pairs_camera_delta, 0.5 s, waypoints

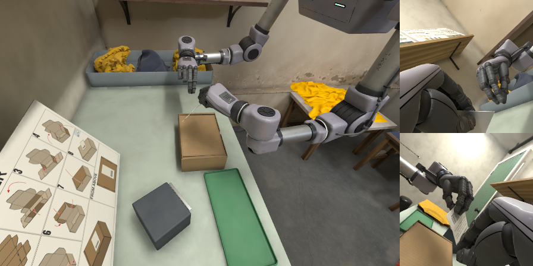R -31 -169 728, 0 99 12, 11 11 -99, 0, tips 15 41 124, 21 51 125, 5 49 125, -12 41 60, -27 38 54. L 17 -106 630, -58 11 81, 44 87 20, 0, tips 15 -43 122, 21 -53 124, 5 -53 124, -12 -43 56, -28 -41 51. Base. Camera 566, 7 -71 -70

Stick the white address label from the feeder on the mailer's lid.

R: position x=-1 y=+4 z=-1 thumb thumb_x=+1 thumb_y=+4 thumb_z=-1 index index_x=+0 index_y=-3 index_z=-1 middle middle_x=+0 middle_y=+0 middle_z=-1 ring ring_x=+0 ring_y=+0 ring_z=+0 little little_x=+0 little_y=+0 little_z=+0 | L: position x=+3 y=+28 z=+28 rotation rx=-0.6 ry=+1.0 rz=+0.0 thumb thumb_x=+2 thumb_y=-13 thumb_z=-6 index index_x=-1 index_y=+8 index_z=-3 middle middle_x=+0 middle_y=+6 middle_z=-3 ring ring_x=+0 ring_y=+0 ring_z=+0 little little_x=+0 little_y=+0 little_z=+0
